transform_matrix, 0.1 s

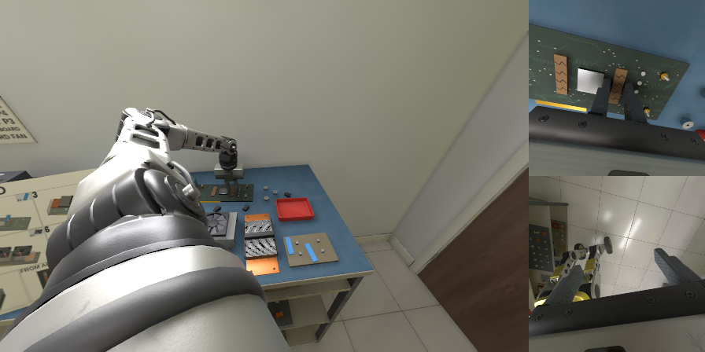R 280 -356 1143, 0 0 -100, 0 -100 0, 110. L 288 642 870, 0 0 -100, 84 -54 0, 21. Base. Head 57 36. Camera 87 74 1362, 44 68 -58, 84 -54 0
right matrix: 1.000 0.000 0.000 0.280 0.000 -1.000 0.000 -0.356 0.000 0.000 -1.000 1.143; gripper: 0.110
left matrix: 0.537 0.844 -0.001 0.288 0.844 -0.537 0.002 0.642 0.001 -0.002 -1.000 0.870; gripper: 0.021
base: 0.000 0.000 0.000
head: 1.000 0.620

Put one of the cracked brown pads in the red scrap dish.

left matrix: 0.537 0.843 -0.001 0.288 0.843 -0.537 0.002 0.642 0.002 -0.002 -1.000 0.871; gripper: 0.000
head: 0.997 0.620
